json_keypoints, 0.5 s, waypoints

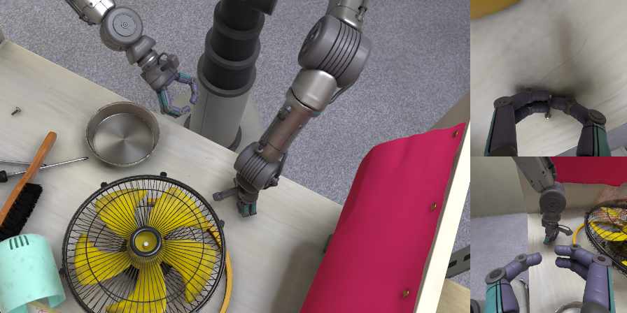R 339 11 175, 26 85 -45, 97 -25 8, 13, tips 0 -13 84, 8 12 85, -8 12 85. L 392 150 -4, 0 0 -100, -79 -62 0, 0, tips 0 7 82, 8 -5 83, -8 -5 83. Camera 778 126 913, -46 -2 -89, -33 93 15
{"right": {"points": [308.6, -91.5, 229.5, 323.5, 15.1, 173.9, 355.2, 7.0, 176.6], "thumb": [0.0, -12.6, 84.0], "index": [7.6, 11.6, 84.9], "middle": [-7.6, 11.6, 84.9]}, "left": {"points": [392.2, 150.3, 116.5, 384.2, 143.8, -3.5, 400.3, 156.5, -3.5], "thumb": [0.0, 6.8, 82.5], "index": [7.6, -5.0, 83.2], "middle": [-7.6, -5.0, 83.1]}}

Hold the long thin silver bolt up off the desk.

{"right": {"points": [307.9, -91.9, 218.3, 324.3, 20.6, 176.5, 355.5, 10.3, 173.9], "thumb": [0.0, -13.0, 84.4], "index": [7.6, 12.6, 84.0], "middle": [-7.6, 12.6, 84.0]}, "left": {"points": [392.4, 150.4, 118.5, 384.4, 143.9, -1.5, 400.0, 156.4, -1.6], "thumb": [0.0, 4.6, 81.6], "index": [7.6, -3.3, 83.3], "middle": [-7.6, -4.0, 83.3]}}
